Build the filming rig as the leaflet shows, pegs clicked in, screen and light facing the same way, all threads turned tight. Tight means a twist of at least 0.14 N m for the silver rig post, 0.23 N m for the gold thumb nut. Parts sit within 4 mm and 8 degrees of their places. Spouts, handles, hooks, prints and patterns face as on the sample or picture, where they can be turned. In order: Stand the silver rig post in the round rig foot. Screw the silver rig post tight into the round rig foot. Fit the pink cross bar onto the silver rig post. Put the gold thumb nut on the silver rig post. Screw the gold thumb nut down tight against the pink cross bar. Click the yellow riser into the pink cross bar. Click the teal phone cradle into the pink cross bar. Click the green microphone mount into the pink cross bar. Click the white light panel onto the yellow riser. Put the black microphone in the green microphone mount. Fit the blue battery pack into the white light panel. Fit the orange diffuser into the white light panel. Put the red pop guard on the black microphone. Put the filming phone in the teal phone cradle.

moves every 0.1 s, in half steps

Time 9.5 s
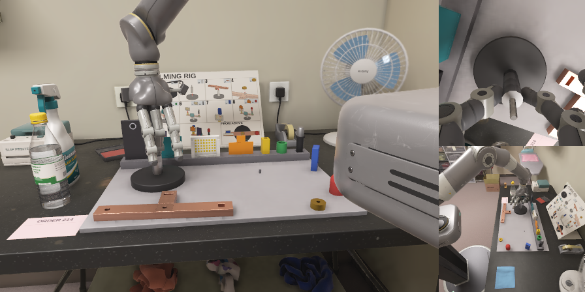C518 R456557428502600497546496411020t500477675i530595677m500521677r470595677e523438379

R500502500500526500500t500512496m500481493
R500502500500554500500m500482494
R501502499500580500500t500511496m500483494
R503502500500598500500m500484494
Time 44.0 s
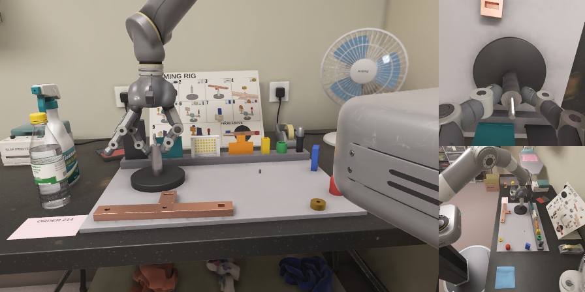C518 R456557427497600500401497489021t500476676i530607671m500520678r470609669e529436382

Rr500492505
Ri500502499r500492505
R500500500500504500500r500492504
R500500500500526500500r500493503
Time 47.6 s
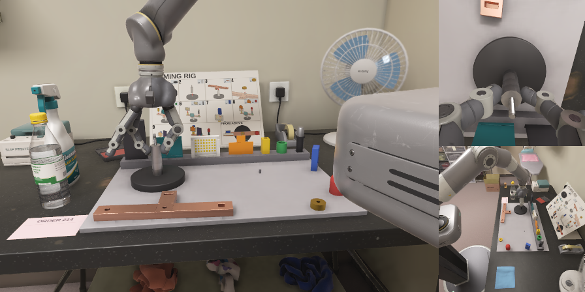C518 R456557427497600500401497489021t500476676i530602673m500520678r470604673e530436382

R500500500500526500500i500497501r500498501
R500500500500550500500i500495502r500499500
R501500499500562500500
R501500499500558500500i500495502r500497501
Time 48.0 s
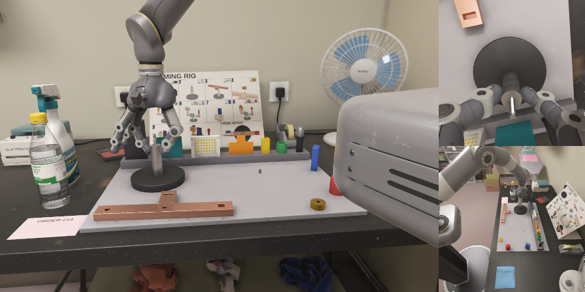C518 R456557427497600501402496520021t500476676i530597675m500520678r470601673e528435380

R500500500500536500500r500496502
hold
Rr500496502
hold
Rt500508498m500488496
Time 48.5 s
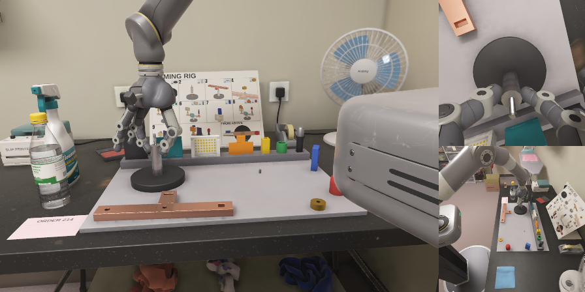C518 R456557428497600501407496535021t500476676i530595676m500520678r470597676e526434379

R500498500500498500500t500503499m500496499r500501500
R500498500500494500500t500499500m500501500r500502499
R500500500500490500500t500498500m500502500
R499500499500486500500t500497500m500503500
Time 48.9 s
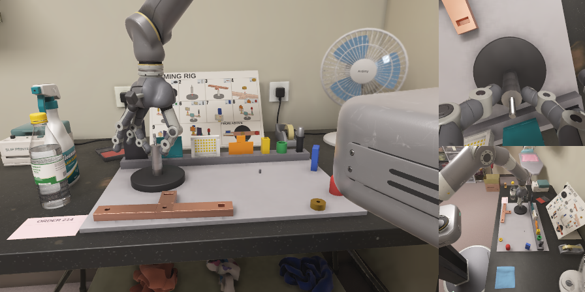C518 R456557427497600501405497531024t500474676i530595676m500522678r470598675e527434379

R500500500500476500500t500496500m500504500
R500500500500462500500t500501500i500530481m500495500r500527482
R501500501500450500500t500501500m500495500
R500498500500446500500t500501500m500495500
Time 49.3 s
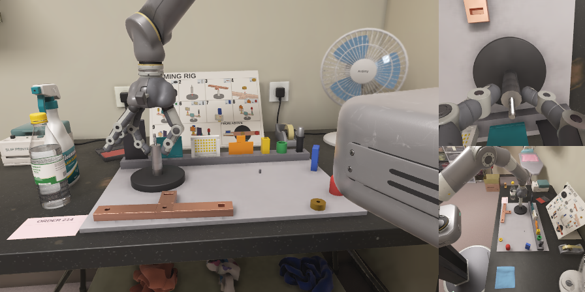C518 R456557427496600500400496504025t500473676i530618663m500521678r470618663e528435381

R501500499500466500500t500503499i500507494m500496498
R501500499500488500500t500510497i500498501m500485494r500499501
Rt500516494i500493506m500476489r500495504
Rt500517494i500492506m500473488r500491507
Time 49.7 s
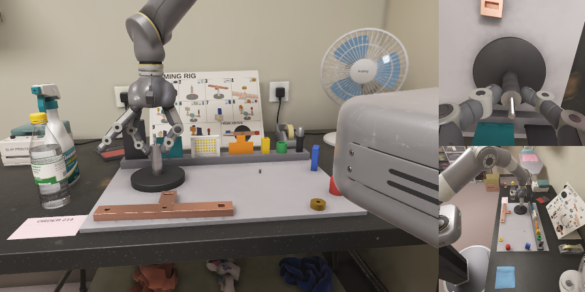C518 R456557427497600500401497488021t500475675i530621660m500520678r470621660e529436382

R500498500500502500500t500517494i500492506m500473488r500492506
R500498500500504500500i500492506r500492506
R500498500500508500500i500492505r500492505
R500498500500516500500i500492505r500492505
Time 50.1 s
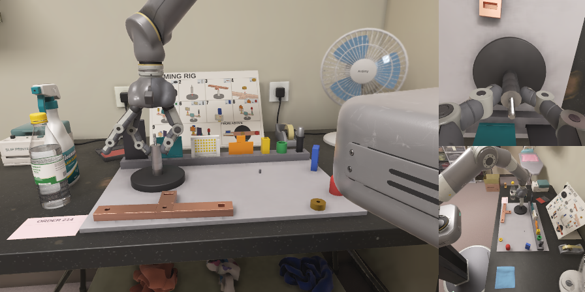C518 R456557427497600500400497491020t500476675i530611668m500519677r470611668e529436381

R501498499500524500500i500492505r500492505
R501498499500526500500i500492505r500492505
R500498500500524500500i500492505r500493504
R500498500500516500500
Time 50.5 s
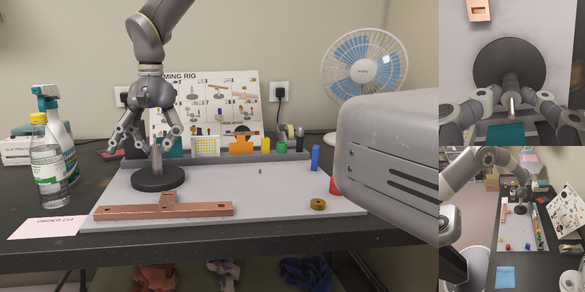C518 R456557427497600500400497508020t500476675i530601674m500519677r470601674e528435380

hold
hold
R501498499500510500500r500498501
R501498499500518500500
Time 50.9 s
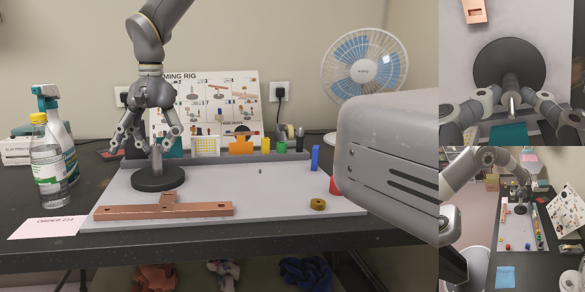C518 R456557427497600500401497513020t500476675i530598676m500519677r470599675e528435380

R500498500500520500500
R500498500500518500500
hold
R501498499500504500500
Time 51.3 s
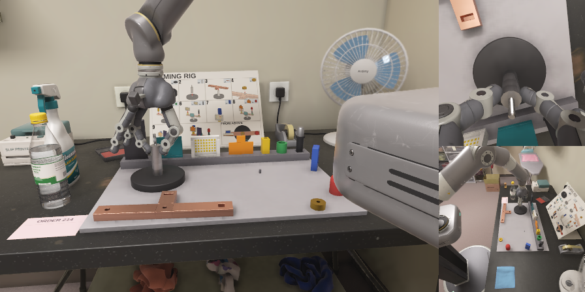C518 R456557427497600501403497524020t500476675i530598676m500519677r470598675e527435379

hold
hold
R501498499500510500500
R501498499500518500500
R500498500500520500500
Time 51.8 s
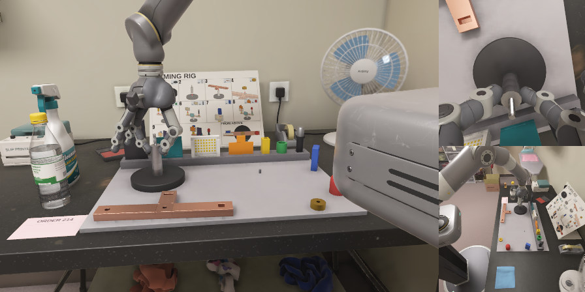C518 R456557427497600501405497530020t500476675i530598676m500519677r470598675e526434379

R501498501500518500500
R501498501500512500500
hold
R501498499500504500500
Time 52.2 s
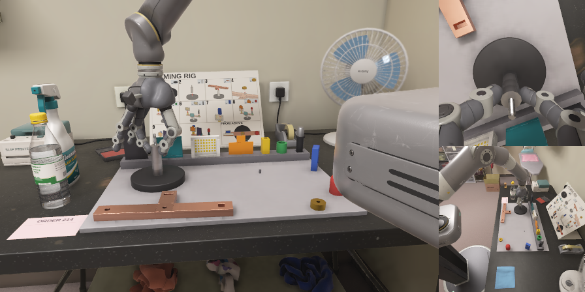C518 R456557427497600501407497537020t500476675i530598676m500519677r470598675e526434378

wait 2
R501500501t500512496m500479492r500499500
Rt500504499m500493498
Rt500499500m500501500r500501500
R500498500t500498500m500502500r500501500
R500492500t500497500m500503500
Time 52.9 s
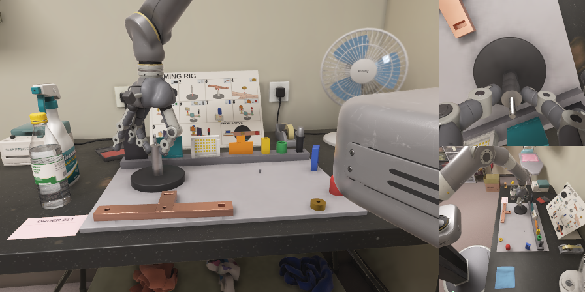C518 R456557427497600501408497538024t500474675i530598676m500522678r470598675e526434378

R500482500t500496500m500503500
R501466499t500494500i500513492m500506500r500513492
R500452497500498500500t500497500i500519487r500519487e517476491
R502442489500488500500t500498500i500519487m500504500r500520487
